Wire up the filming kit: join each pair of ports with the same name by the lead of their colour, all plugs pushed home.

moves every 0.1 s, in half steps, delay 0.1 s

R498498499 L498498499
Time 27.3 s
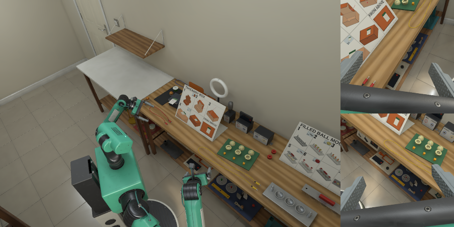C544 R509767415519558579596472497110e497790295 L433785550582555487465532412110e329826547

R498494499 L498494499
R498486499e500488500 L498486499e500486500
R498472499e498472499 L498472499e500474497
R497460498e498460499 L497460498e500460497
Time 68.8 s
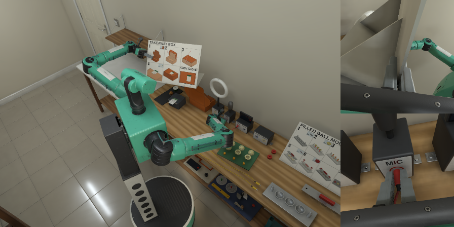C544 R575844577560559554567500426011e550767466 L443724639583524449466450421003e338701596

R500500500
L501498498
hold
R500498500
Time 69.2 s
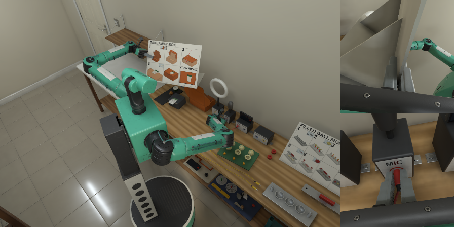C544 R575845577560559554567500426011e550768466 L443724640583524449466450421003e338701596

hold
hold
R498498499
R497498498
R495498497
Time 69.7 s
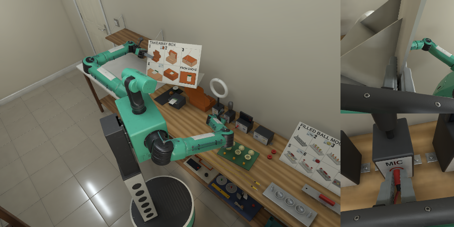C544 R575845577560559554567500426011e550767465 L443724640583524449466450421003e338701596

hold
hold
R495498497500500500517
hold
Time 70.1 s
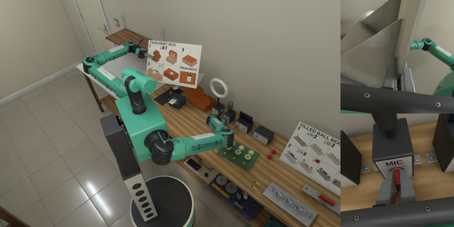C544 R575845577560558554567500426016e550768465 L443724640583524449466450421003e337701596

hold
hold
R494488491
R482470480
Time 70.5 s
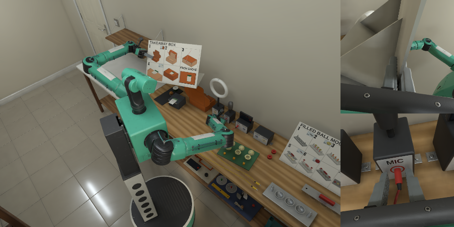C544 R575845576560559554567500426028e550768465 L443724640583524449466450421003e337701596

R476452458500504500500
R478440431500512500500
R492444407500522500500
R510456392500530503500
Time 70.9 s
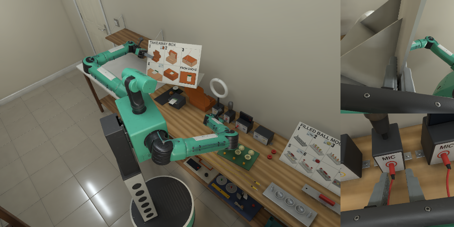C544 R570834566563559551563500423028e555763458 L443724640583524449466450421003e337701596

R523470384500536503500e520484436
R527476382499538502500e517488438
R526484379499540502500e513494440
R526490376499540502500e509498438
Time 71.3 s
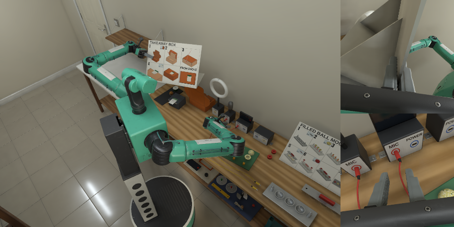C544 R575828542573560534542501409028e560759444 L443724640583524449466450421003e337701596

R526496379500540500503
R526502376500540500500
R524506375499538502503
R523506377499538502500
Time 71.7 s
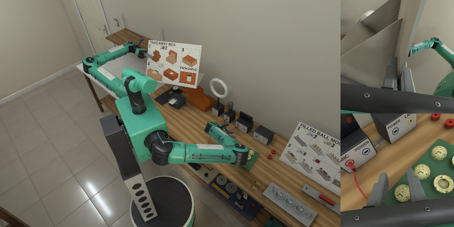C544 R580828517579560513515501401032e561759429 L443724640583524449466450421003e337701596

R523506377499540502500e496504436
R522506378499538502500e495498438
R523506377499538502503e493498434
R521506376499538502500e488502433
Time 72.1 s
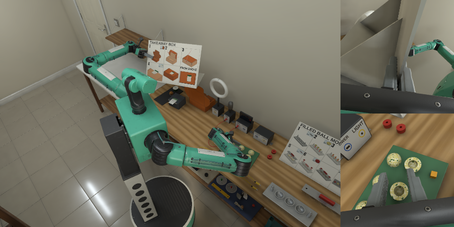C544 R585829492578562491488501401035e561760415 L443724640583524449466450421003e338701596

R519508379500538500500e486502436
R518514381500540500500
R518528383499540502500
R517542389500538503500
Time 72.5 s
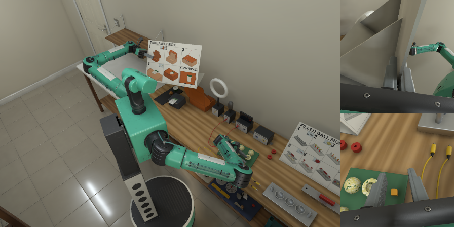C544 R590832466572562469460501408035e558760400 L443724640583524449466450421003e338701596

R512548403499534502500
R510540424500528500500
R506526453500518500500
R501512478
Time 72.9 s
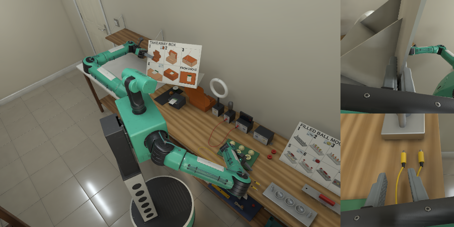C544 R593841448562563454440500420035e554764392 L443724640583524449466450421003e338701596

hold
hold
hold
R510506490
R519514479500500500495e501494496
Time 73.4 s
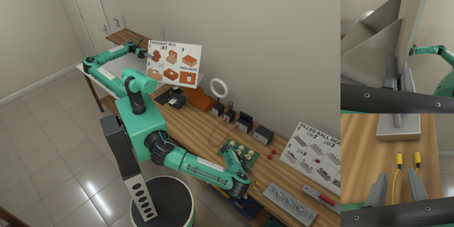C544 R592842447562563452439500421035e553765391 L443724640583524449466450421003e338701596

R530522467
R535526464500498500500
R533530464
R528526471
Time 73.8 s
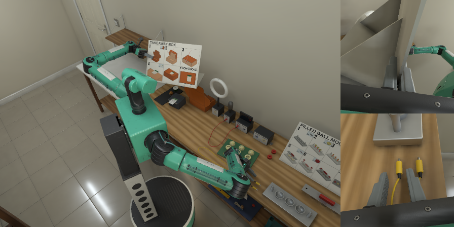C544 R598847441562563452439500421030e553764389 L443724640583524449466450421003e338701596

R519520479
R511518488502500501497
R505514493
R501508498
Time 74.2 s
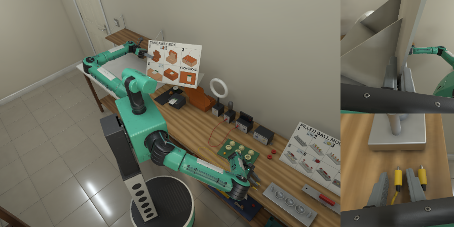C544 R603852437562563453439499420027e552765388 L443724640583524449466450421003e338701596

R500506497
R500506497
hold
hold
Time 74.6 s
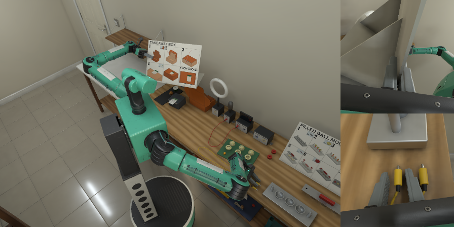C544 R603853437562563453440500420027e552766388 L443724640583524449466450421003e338701596

hold
R500506497500500500473
hold
hold
hold
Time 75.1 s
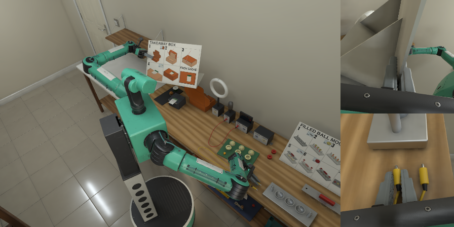C544 R603853437562562453439500420012e552766389 L443724640583524449466450421003e338701596

hold
hold
R494482505502494501500
R490456515502488501500
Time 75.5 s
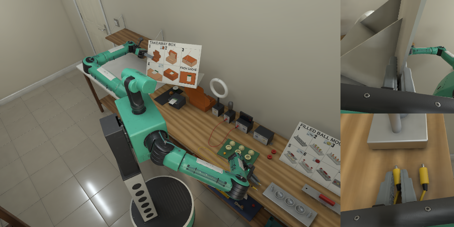C544 R603853437562563453440500420012e552766389 L443724640583524449466450421003e338701596

R484422526503484500500
R477404533503480500500e503450475
R473396542503478500500
R468404549502476501500
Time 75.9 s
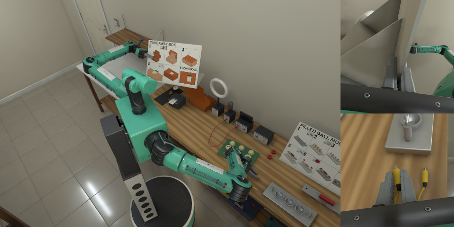C544 R599834445569564465453502412012e552756382 L443724640583524449466450421003e338702596

R459416559502476501500
R447434568503476500500 L500496497
R436452580503474500500
R430470583503476500500e521500547
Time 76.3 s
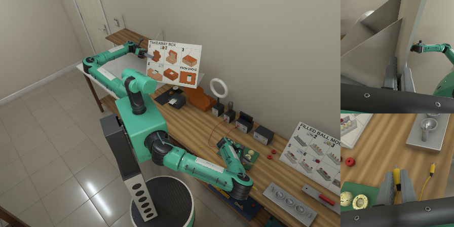C544 R590820458573564477468503405012e553752383 L443724640583524449466450421003e338702596

R427484583503478500500e525504559
R426490585504478501500
R423492585504478501500
R423492585503478500500
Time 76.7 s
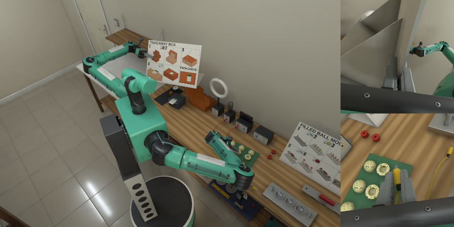C544 R572816478576565493486505401012e558755398 L443724640583524449466450421003e338701596

R425492586503476500500
R426492587502476501500e514514588
R432496589503478502500e509512595
R438500596504478501500
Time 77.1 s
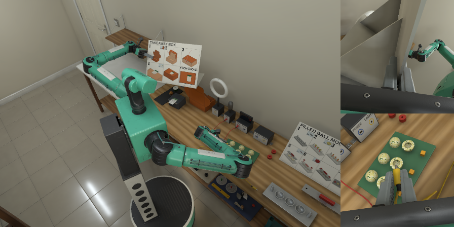C544 R559815495576565505501506400012e561758411 L443724640583524449466450421003e338701596

R446506601504476501500
R455510605503474500500
R466514608503476500500
R473518608504476501500
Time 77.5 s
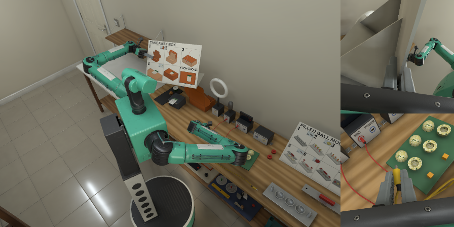C544 R548817517574565519518508402012e561761432 L443724640583524449466450421003e338701596

R481522611504476501500
R486524610504476501500
R487524608504478501500
R487524608503478500500e479502571
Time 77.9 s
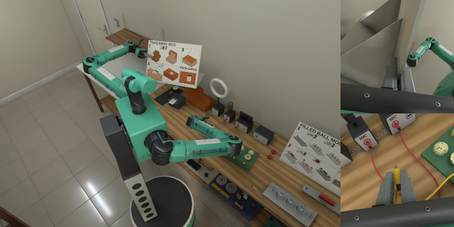C544 R544822542569565532534510407012e557764448 L443724640583524449466450421003e338701596

R487524608503476500500
R488524611504476501500
R490526608504476501500
R496526610504476501500
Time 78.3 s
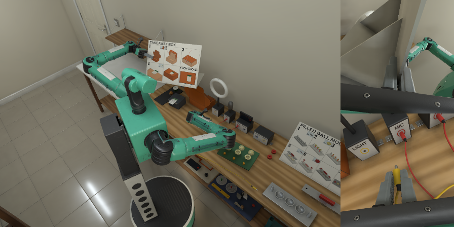C544 R541828566563564544549512413012e552765463 L443724640583524449466450421003e338701596

R513530602503476500500
R531534595503476500500
R542542579504480501500
R542546562504484501500
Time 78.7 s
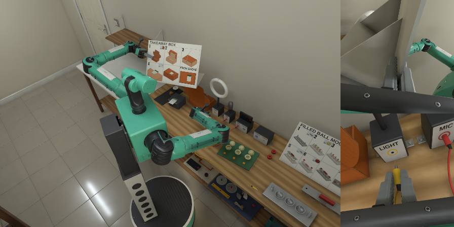C544 R545835588555563555562513423012e545768475 L443724640583524449466450421003e337701596

R530544534503490500500
R516536512
R507520500
R502504497
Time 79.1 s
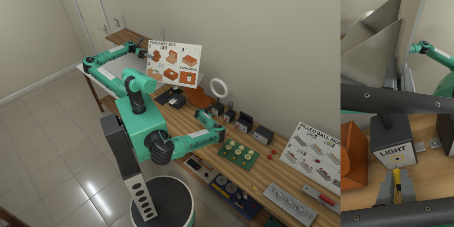C544 R550844595551562559567514427012e541772479 L443724640583524449466450421003e337701596

hold
hold
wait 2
R501498498
R504498501
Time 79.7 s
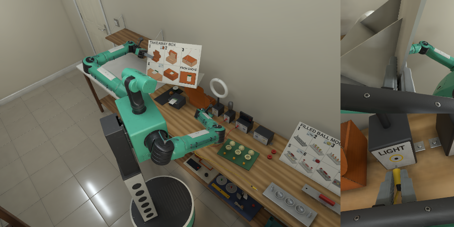C544 R551845595551562559567514427012e540773479 L443724640583524449466450421003e337701596

R506500502500502500500
R507500500
R506500502
R508498503
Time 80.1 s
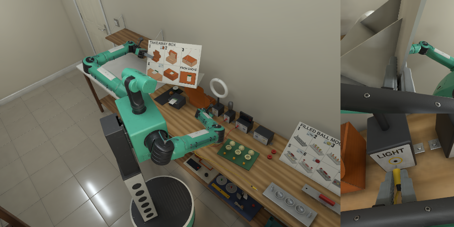C544 R552845596552562558566514426012e540773480 L443724640583524449466450421003e337701596

R508498503
R508496503
R507496505
R508498506
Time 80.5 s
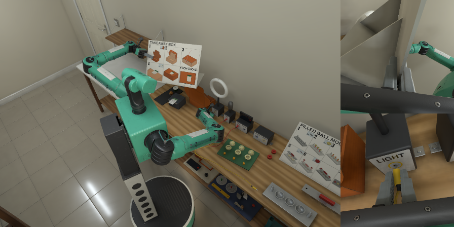C544 R554845597552562559566514426012e539773481 L443724640583524449466450421003e337701596

R511500508
R513500509
R515500510
R516500512
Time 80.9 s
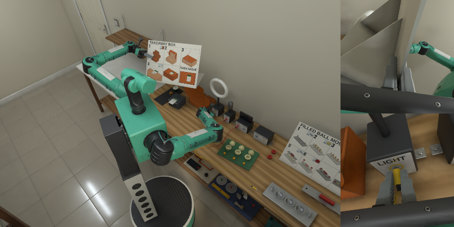C544 R554845598551563558566514426012e538773482 L443724639583524449466450420003e338701596

R516500512
R501500498500500500500
L501498498
hold
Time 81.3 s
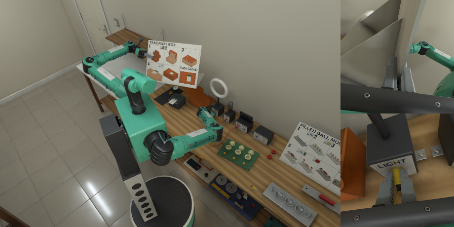C544 R555845599551563558566514426012e538773482 L443724640583524449466450421003e338701596

hold
hold
hold
R500500497501500498500
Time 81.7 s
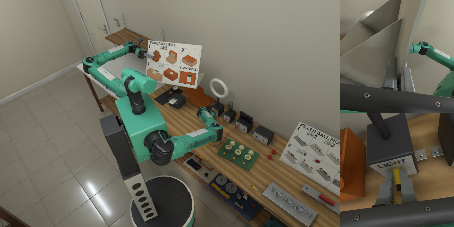C544 R555845599551563558566514426012e538773482 L443724640583524449466450421003e338701596

R498500496
R496500495
hold
hold
R498496496500500500500
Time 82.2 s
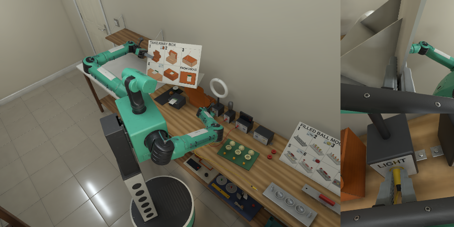C544 R555845599552562559566514426012e538773482 L443724640583524449466450421003e337701596

hold
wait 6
R498496496500500500517
hold
hold
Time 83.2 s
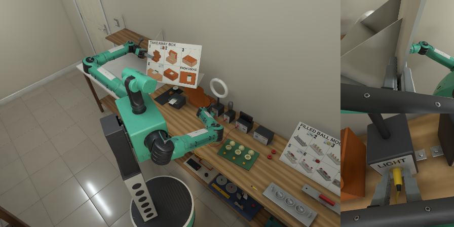C544 R555845598552563558566514427029e538773482 L443724640583524449466450421003e337701596

hold
R496494495
R485480482
R478462465500502500500
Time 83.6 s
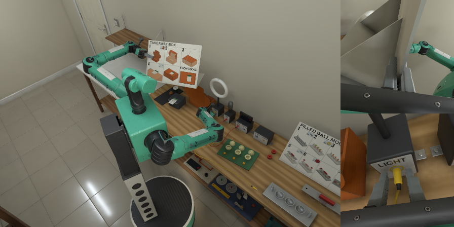C544 R554843597552563558566514426029e540772481 L443724640583524449466450421003e337701596

R479444439500508500500
R490438417500514500500
R507446400497520500500
R523458391496526499500
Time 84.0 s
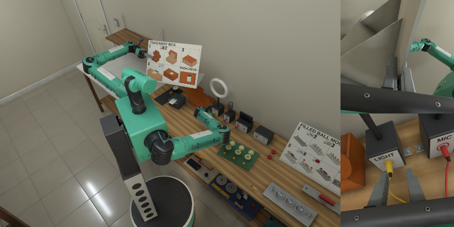C544 R551833584556563555561514422029e546768473 L443724640583524449466450421003e337701596

R531466387496530499500
R532468385497530500500e532480437
R532474385497530500500
R532480381496530499500
